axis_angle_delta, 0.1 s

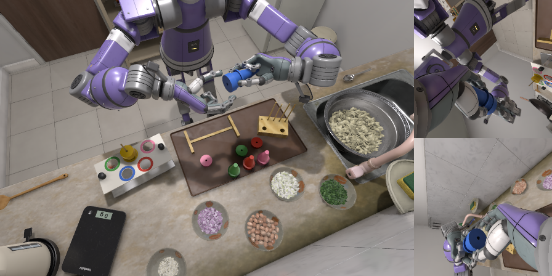R 467 -34 397, -17 99 1, 87 15 -46, 58, tips 14 8 124, 24 82 126, 5 80 126, -10 42 59. L 459 6 399, 11 -99 1, 96 11 24, 30, tips 6 -23 123, 25 -66 125, 9 -71 125, -10 -43 55. Base. Camera 806 -199 855, -42 13 -90, 34 94 -2

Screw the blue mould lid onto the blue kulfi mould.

right position: 0.1 -0.8 0.0; rotation: -0.71 0.45 0.54 0.1; gripper: 6.4; thumb: 0.1 0.0 0.0; index: 0.0 0.4 0.0; middle: 0.1 0.6 0.0; ring: 0.0 -0.1 0.5
left position: -0.3 1.0 0.0; gripper: 1.6; thumb: 1.2 -3.9 -1.5; index: -0.4 1.7 -0.6; middle: -0.3 2.1 -0.9; ring: 0.0 0.0 0.0
base: 0.0 0.0 0.0
